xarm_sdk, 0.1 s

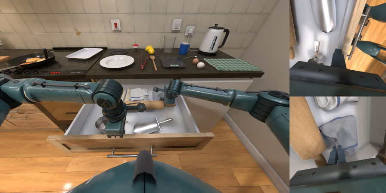R 592 -142 31, 56 0 -83, 83 -1 56, 4. L 313 92 102, 3 0 -100, -100 0 -3, 0. Base. Head 0 41. Camera 114 0 471, 75 0 -66, 0 -100 0
right.set_servo_cartesian([591.7, -141.9, 31.0, 146.3, -0.4, 89.4])
right.set_gripper_position(32)
left.set_servo_cartesian([313.1, 91.6, 101.6, -178.1, 0.0, -89.8])
left.set_gripper_position(0)
base.move(0.0, 0.0, 0.0)
head.move(-0.1, 41.3)

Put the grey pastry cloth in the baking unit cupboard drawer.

right.set_servo_cartesian([591.6, -142.1, 29.4, 146.1, -0.3, 89.5])
right.set_gripper_position(0)
left.set_servo_cartesian([312.3, 91.6, 101.6, -178.2, 0.0, -89.9])
head.move(0.0, 41.2)
